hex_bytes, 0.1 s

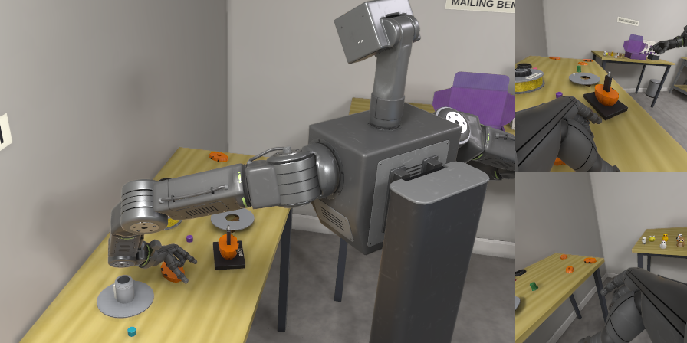R 362 840 1548, -76 64 1, 1 0 100, 44, tips 12 0 104, 13 78 105, 5 36 62, -9 34 55, -18 33 50. L -164 936 1230, 73 67 -12, -17 1 -99, 49, tips 12 4 104, 13 -79 107, 5 -36 62, -8 -34 55, -18 -33 50. Base. Camera 1000, 1 46 89, 100 -2 0

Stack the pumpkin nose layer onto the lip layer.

80080080080080080073D8008008008008008008008008008008008008008008007FA7FB8057FA808813624800800800800800800800800800800800800800800800800800800
